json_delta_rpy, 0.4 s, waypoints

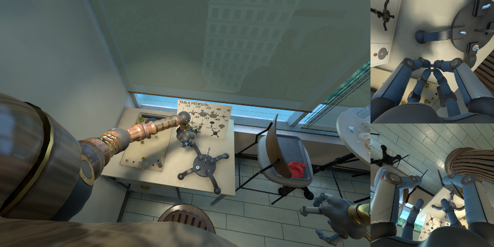R 305 -500 1283, 0 0 -100, 0 100 0, 80, tips 0 -50 179, 50 0 179, 0 50 179, -50 0 179. L 599 177 987, -10 -8 -99, -15 -98 9, 18, tips 0 19 179, 20 0 179, 0 -18 180, -18 0 179. Base. Camera 103 19 2052, 52 17 -84, 31 -95 0

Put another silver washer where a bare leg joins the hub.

{"right": {"position": {"x": -0.1, "y": 0.2, "z": 0.2}, "rotation": {"roll": 0.0, "pitch": -0.1, "yaw": 0.0}, "thumb": {"thumb_x": 0.0, "thumb_y": 0.1, "thumb_z": 0.0}, "index": {"index_x": 0.1, "index_y": 0.0, "index_z": 0.1}, "middle": {"middle_x": 0.0, "middle_y": 0.1, "middle_z": 0.1}, "ring": {"ring_x": -0.1, "ring_y": 0.0, "ring_z": 0.1}}, "left": {"position": {"x": -17.1, "y": -103.2, "z": -3.3}, "rotation": {"roll": -0.4, "pitch": 1.5, "yaw": 5.8}, "grip": 0.02, "thumb": {"thumb_x": 0.0, "thumb_y": -6.2, "thumb_z": -3.4}, "index": {"index_x": -9.3, "index_y": -0.2, "index_z": -4.9}, "middle": {"middle_x": 1.4, "middle_y": 10.5, "middle_z": -5.6}, "ring": {"ring_x": 8.6, "ring_y": -1.0, "ring_z": -4.2}}, "base": {"forward": -0.3, "left": -0.2, "turn_left": 0.0}}
